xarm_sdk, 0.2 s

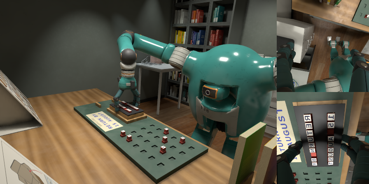R 396 -331 57, 0 -1 -100, -98 20 0, 88, tips 0 -56 145, 12 49 147, -12 49 147. L 329 277 322, 0 -1 -100, -1 -100 1, 126, tips 0 75 145, 12 -74 147, -12 -74 147. Base. Camera 1002 219 376, -75 -60 -29, -63 77 4
right.set_servo_cartesian([396.0, -330.8, 57.4, 180.0, -0.4, -101.6])
right.set_gripper_position(595)
right.move_thumb(0.0, -56.3, 145.5)
right.move_index(11.5, 49.2, 146.7)
right.move_middle(-11.5, 48.9, 146.5)
left.set_servo_cartesian([328.8, 277.0, 321.5, 179.5, 0.0, -0.5])
left.set_gripper_position(850)
left.move_thumb(0.0, 75.1, 145.4)
left.move_index(11.5, -74.0, 146.5)
left.move_middle(-11.5, -74.1, 146.5)
base.move(0.0, 0.0, 0.0)

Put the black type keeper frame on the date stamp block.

right.set_servo_cartesian([396.0, -330.8, 57.5, 179.9, -0.4, -101.6])
right.set_gripper_position(631)
right.move_thumb(0.0, -59.6, 145.4)
right.move_index(11.5, 52.6, 146.8)
right.move_middle(-11.5, 52.3, 146.6)
left.set_servo_cartesian([329.1, 277.2, 321.6, 179.5, 0.0, -0.5])
base.move(0.1, 0.0, 0.0)
